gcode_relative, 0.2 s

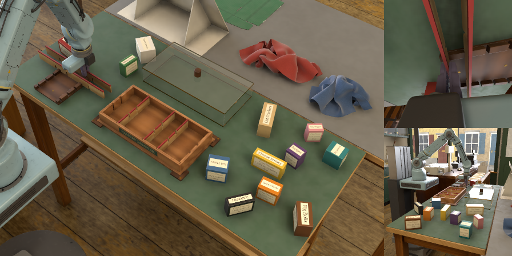R 526 119 35, 0 0 -100, -100 1 0, 3. Base. Camera -273 -897 1219, 53 37 -76, 60 -80 3

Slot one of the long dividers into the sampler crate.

G91 G1 X-0.4 Y0.1 Z19.4 A0.0 B0.0 C0.0 S0.0
